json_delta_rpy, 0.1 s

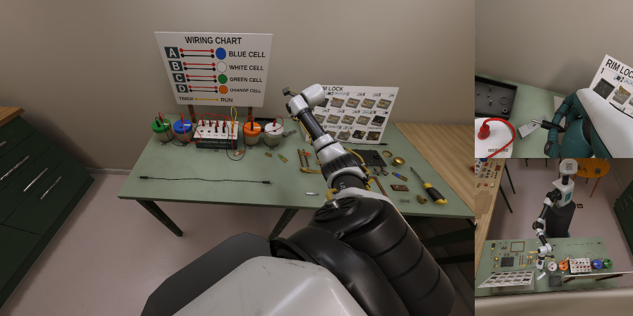R 482 -657 157, 13 3 -99, 53 -84 4, 0, tips 17 35 106, 19 55 107, 6 45 63, -10 42 56, -22 42 51. Base. Head -32 50. Camera 61 -47 657, 54 -33 -77, -52 -85 0

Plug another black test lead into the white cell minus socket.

{"arm": {"position": {"x": 0.0, "y": -2.4, "z": 23.6}, "rotation": {"roll": -2.2, "pitch": -0.3, "yaw": -0.9}}}
